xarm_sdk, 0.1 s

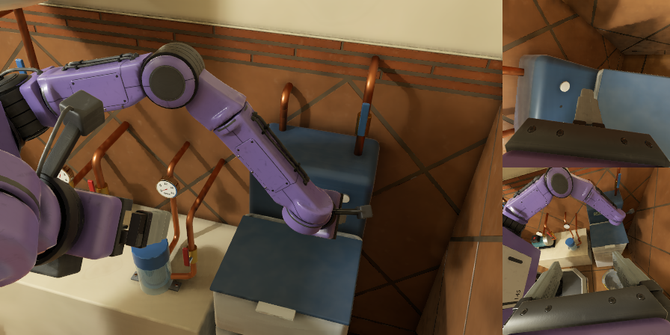R 429 -25 1193, -8 74 -67, 100 7 -5, 94. L 636 464 804, 25 70 -67, 1 -69 -72, 0. Camera 668 -326 1531, -23 76 -61, 96 29 1
right.set_servo_cartesian([429.3, -25.0, 1192.5, -176.1, -47.9, 91.2])
right.set_gripper_position(850)
left.set_servo_cartesian([636.2, 464.3, 803.5, -132.8, -10.5, -10.1])
left.set_gripper_position(0)

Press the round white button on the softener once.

right.set_servo_cartesian([429.3, -25.0, 1192.3, -176.1, -47.9, 91.2])
left.set_servo_cartesian([637.6, 481.6, 803.7, -132.7, -10.7, -10.2])
